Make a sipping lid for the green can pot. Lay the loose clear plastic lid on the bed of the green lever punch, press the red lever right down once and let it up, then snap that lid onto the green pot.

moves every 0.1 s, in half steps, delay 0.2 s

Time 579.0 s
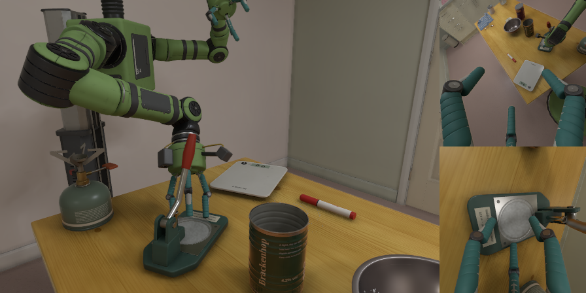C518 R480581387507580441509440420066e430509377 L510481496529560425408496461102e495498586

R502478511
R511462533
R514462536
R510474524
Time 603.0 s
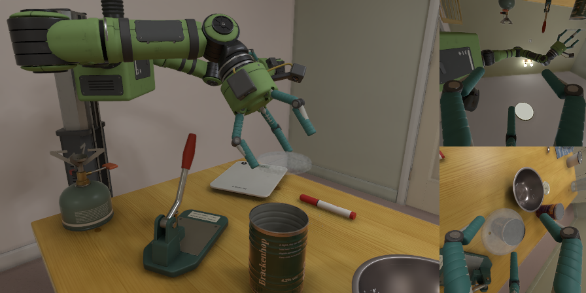C518 R523542359545577455554436445099e429496375 L517516502437500423567550445102e492522581

R481560425
R483546445
hold
hold
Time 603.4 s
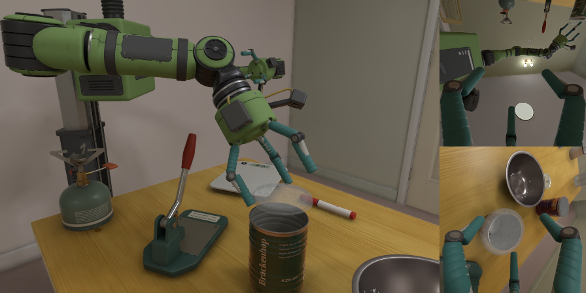C518 R521550349545577455554436445099e426497375 L517516502437500422567550445102e492522581

hold
R500500500
hold
hold
R500504500
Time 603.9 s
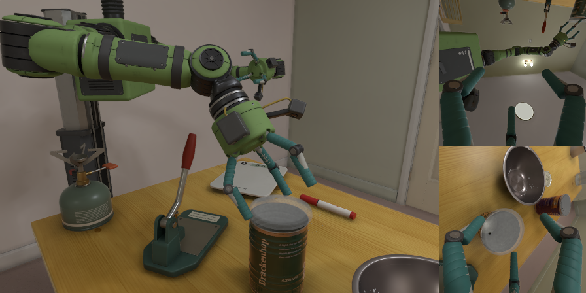C518 R520552346545577455554436445099e425497375 L517516502437500423567550445102e492522581

R497506499
R496510500
R497512499
R497514499
R500514500
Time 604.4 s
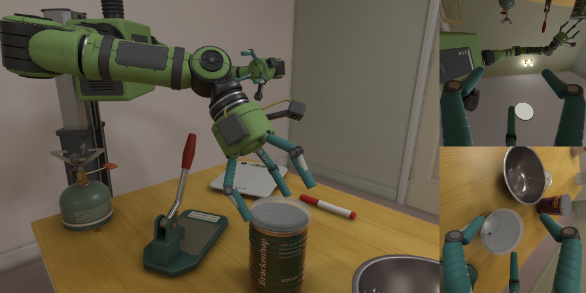C518 R520553346545577455554436445099e425498375 L517516502437500423567550445102e492522581

hold
hold
hold
hold
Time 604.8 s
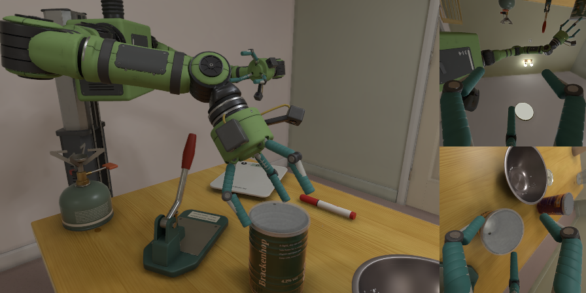C518 R520555346545577454554436445099e425498375 L517516502437500423567550445102e492522581

R500504500501500502510
hold
R500502500
R498494504
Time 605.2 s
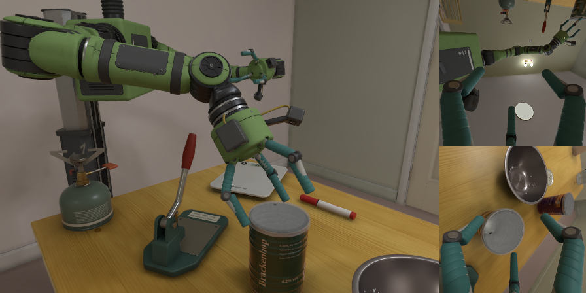C518 R520555346544577455554436445102e426498375 L517517502437500423567550445102e492522581

R493484509
R492470510
R492460507
R494464506
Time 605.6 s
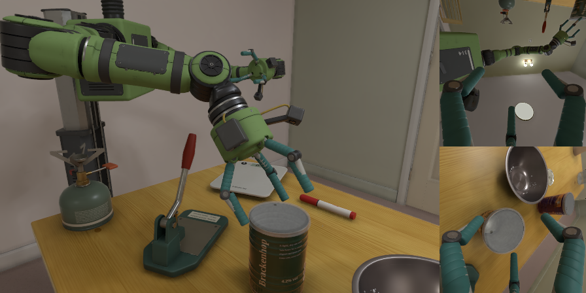C518 R519554346544577455554437445102e425498375 L517516502437500423567550445102e492522581

hold
hold
R500498500
hold
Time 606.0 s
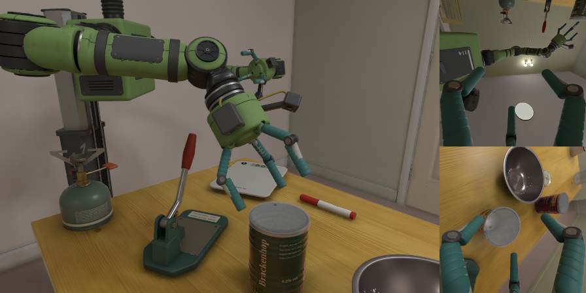C518 R518549347544577455554437445102e424497375 L517516502437500423567550445102e492522581

hold
R502504496504500502460
R506508494506500506460
R508510490510500508460
R508510490511500510460
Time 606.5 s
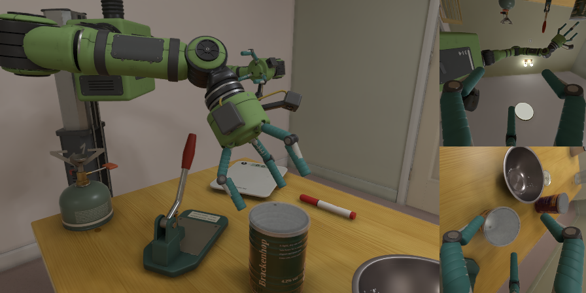C518 R518549347544578456555438444087e424497375 L517516502437500423567550445102e492522581

R506508494508500509460
R503506498506500506460
R502510499501500502464
R500518500
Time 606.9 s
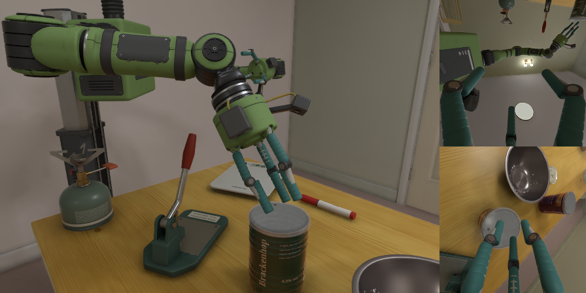C518 R520551346540582459558443442013e427497375 L517516502437500423567550445102e492522581

R500526500500500500500
R500530500
hold
hold
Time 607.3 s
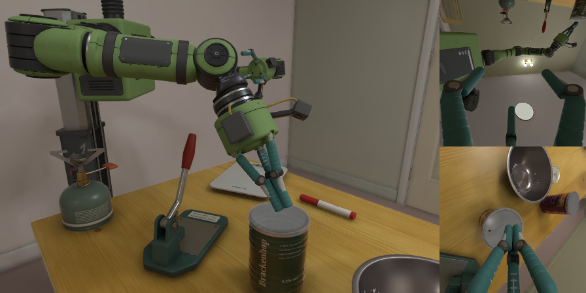C518 R520554346540582459558443441002e428498375 L517516502437500423567550445102e492522581

hold
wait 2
R502516499
R501526497
R502536496
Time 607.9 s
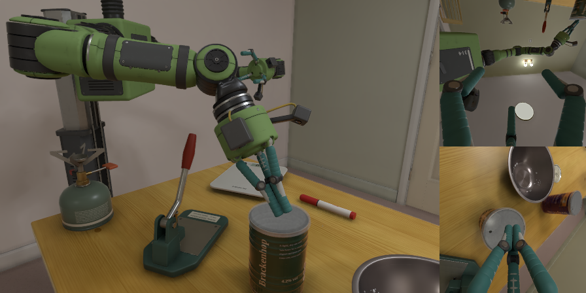C518 R520555346540582459558443441002e428498375 L516516502437500423567550445102e492522581

R504548495
R504558495
R506566494
R506566494
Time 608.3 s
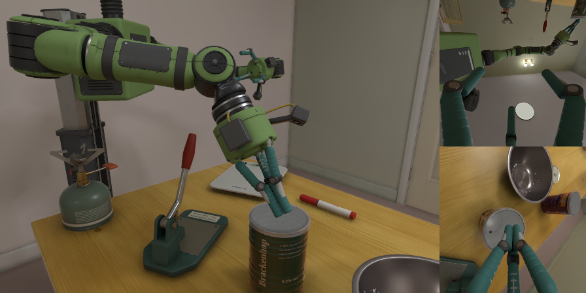C518 R520555346541581458556441442002e428498375 L516516503437500423567549445102e492522581

hold
hold
hold
R504534495505500509540 L512504486
